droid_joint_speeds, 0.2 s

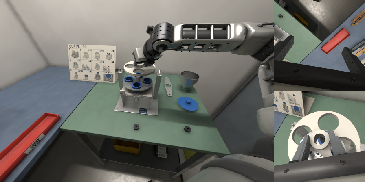R joints 116 55 -106 116 -118 65 68, 540 -215 265, 75 3 -66, 3 -100 -1, 41. L joints -14 143 63 94 -32 111 -127, 287 184 475, 0 0 -100, 0 100 0, 110. Torso joints 425. Base. Head -22 40. Camera 119 -31 458, 71 -28 -64, -37 -93 0

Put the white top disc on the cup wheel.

[-0.15, -0.10, -0.03, 0.31, -0.29, 0.21, 0.50, 0.72, 0.00, 0.00, 0.00, 0.00, 0.00, 0.00, 0.00, 0.00, 0.000, 0.000, 0.000, 0.00, 0.00, 0.00]
